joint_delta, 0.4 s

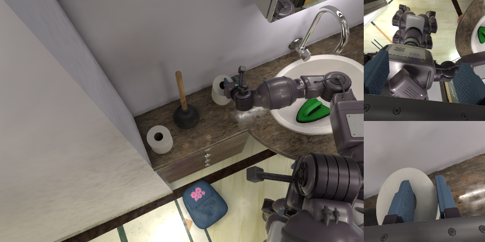R joints 41 76 -36 103 21 -84 -83, 652 -540 171, 51 -67 -54, -83 -56 -9, 32. L joints 160 42 -89 78 -30 106 -104, 385 -54 676, 0 0 -100, 0 -100 0, 94. Torso joints 219. Camera 530 89 1296, 21 -31 -93, -92 -38 -8

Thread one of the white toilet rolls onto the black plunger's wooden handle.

R589518528549569417434493 L499500500501500500500500
